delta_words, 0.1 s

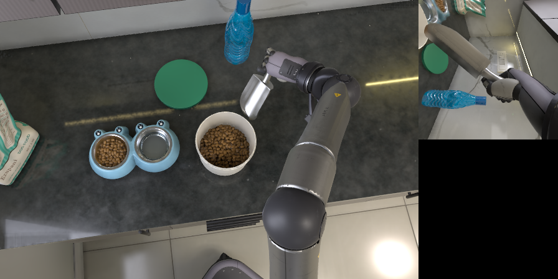R 141 774 418, -9 74 66, -94 -29 19, 0, tips 34 62 81, 19 27 67, 5 32 53, -9 35 55. Camera 1936, 0 96 29, 100 0 0

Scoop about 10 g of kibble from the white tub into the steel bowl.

R left 20 up 8 near 16 tipaway 9 ccw 5 tipright 4 open 1t499502498i500498498m500503498r500501499
